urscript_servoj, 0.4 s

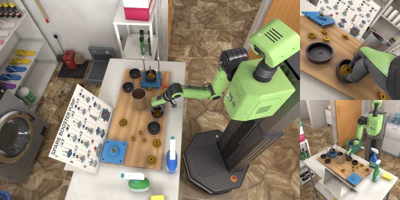R joints -4 10 127 -87 23, 439 -206 43, 3 7 -100, 95 -30 0, 13, tips 16 27 124, 15 68 126, 7 42 71, -10 41 64. Torso joints 731. Base. Camera 531 427 1169, -5 -54 -84, -98 18 -7
servoj([-0.0699, 0.1694, 2.2189, -1.5138, 0.3984])
rq_move(219)
set_thumb([0.016, 0.027, 0.124])
set_index([0.015, 0.068, 0.126])
set_middle([0.007, 0.042, 0.071])
set_ring([-0.010, 0.041, 0.064])
set_torso([0.731])
set_base([0.000, 0.000, 0.0000])

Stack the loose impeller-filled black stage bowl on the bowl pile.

servoj([-0.0565, 0.1698, 2.2448, -1.5530, 0.3969])
rq_move(216)
set_thumb([0.015, 0.026, 0.125])
set_middle([0.007, 0.043, 0.074])
set_ring([-0.010, 0.041, 0.065])
set_base([0.000, 0.000, 0.0005])
